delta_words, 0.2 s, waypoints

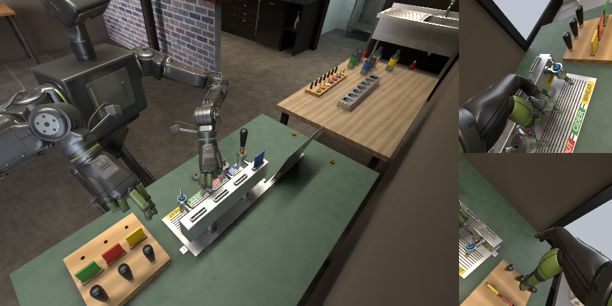R -211 453 309, 1 100 0, 86 -1 -51, 96, tips 15 -12 123, 23 106 124, 6 106 125, -10 41 66, -22 39 59. L -62 625 521, 0 100 -1, -17 1 99, 35, tips 15 -21 124, 25 -73 126, 6 -68 125, -10 -43 56, -22 -41 51. Base. Camera 1590, 2 69 73, 100 -3 0

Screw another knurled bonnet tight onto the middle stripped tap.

R right 0 tipaway 0t500500500i500500500m500500500r500500500l500500500 L left 1 tipaway 0 open 16t500508500i500492500m500488500r500502502l500501502 B500500500
